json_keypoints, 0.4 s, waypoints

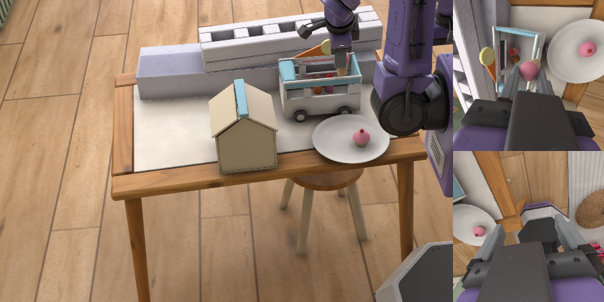R 422 44 677, 0 0 -100, 0 -100 0, 94. L 459 298 702, 33 -7 -94, -94 4 -33, 34. Camera -974 560 1655, 76 3 -65, -4 -100 -8
{"right": {"points": [421.8, 43.7, 796.8, 421.8, 100.5, 676.7, 421.8, -13.5, 676.8]}, "left": {"points": [419.9, 306.4, 815.6, 433.6, 299.1, 693.6, 484.4, 296.8, 711.3]}}

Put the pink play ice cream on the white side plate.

{"right": {"points": [421.8, 43.0, 797.1, 421.8, 100.0, 677.1, 421.8, -14.0, 677.1]}, "left": {"points": [377.5, 329.0, 794.2, 390.5, 316.2, 672.9, 435.1, 298.5, 690.2]}}
